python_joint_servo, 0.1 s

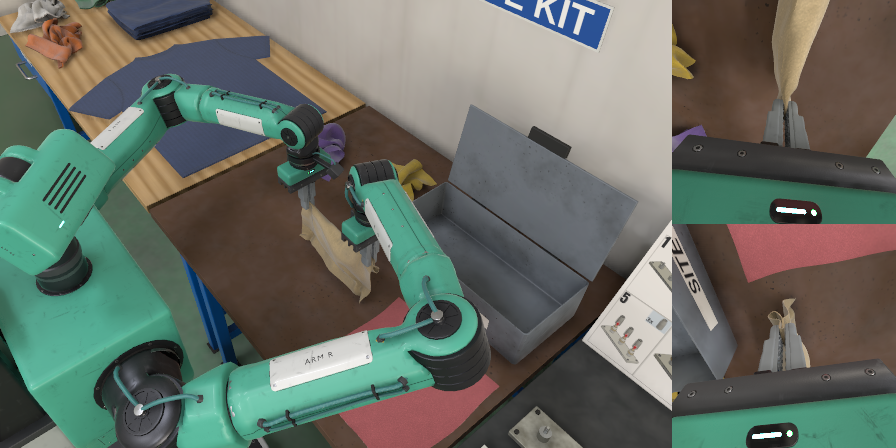R joints 111 33 -105 103 -73 83 -23, 562 -121 135, -2 0 -100, -100 2 2, 5. L joints 94 30 -83 102 95 -98 -19, 563 93 137, 1 0 -100, -100 1 -1, 4. Torso joints 503. Base. Camera 49 -682 1012, 43 56 -71, 78 -62 -2
right.servo_j([1.945, 0.572, -1.839, 1.792, -1.267, 1.453, -0.398])
right.gripper.move(0.005)
left.servo_j([1.648, 0.529, -1.447, 1.776, 1.656, -1.712, -0.327])
left.gripper.move(0.004)
torso.move(0.503)
base.move(0.000, 0.000, 0.000)

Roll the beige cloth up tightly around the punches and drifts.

right.servo_j([1.936, 0.576, -1.844, 1.810, -1.281, 1.441, -0.385])
right.gripper.move(0.007)
left.servo_j([1.635, 0.534, -1.451, 1.791, 1.644, -1.704, -0.319])
left.gripper.move(0.000)
